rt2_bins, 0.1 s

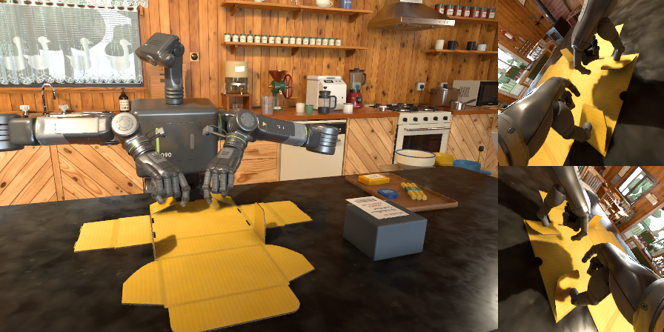R 437 -55 29, 9 8 -99, 74 66 13, 41, tips 15 8 118, 15 86 119, 6 43 75, -10 40 66, -21 39 59. L 437 63 29, 9 -8 -99, -75 65 -12, 41, tips 15 -8 117, 15 -86 119, 6 -43 75, -10 -40 66, -21 -39 59. Base. Camera 1272 -116 353, -92 29 -27, 30 95 1

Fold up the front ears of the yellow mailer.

0 128 129 125 128 128 128 145 128 128 128 128 128 128 128 128 128 128 128 128 128 128 128 128 128 125 128 129 129 145 128 128 128 128 128 128 128 128 128 128 128 128 128 128 128 128 128 128
